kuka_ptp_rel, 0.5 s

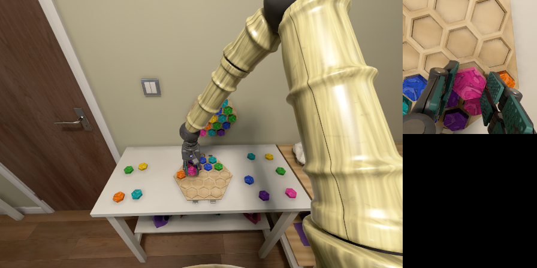R joints 137 7 21 116 -41 -30 59, 648 -89 64, 0 0 -100, 20 98 0, 43. Torso joints 596. Base. Head -13 36. Camera 135 -20 660, 79 -18 -59, -22 -97 0

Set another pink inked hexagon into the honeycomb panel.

PTP_REL {A1 -1.51, A2 -1.05, A3 -0.84, A4 -0.24, A5 -0.32, A6 1.90, A7 0.34}
GRIP(35.5)
